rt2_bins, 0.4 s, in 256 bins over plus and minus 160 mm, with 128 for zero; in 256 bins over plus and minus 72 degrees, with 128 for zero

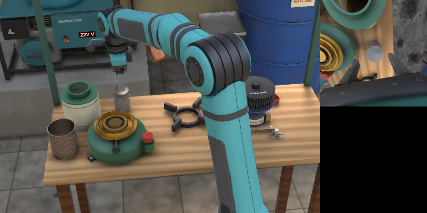R 772 45 850, 0 0 -100, 95 -30 0, 76. Camera -519 509 1799, 71 -34 -62, -45 -89 -4

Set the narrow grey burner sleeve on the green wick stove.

0 128 128 128 128 128 129 80
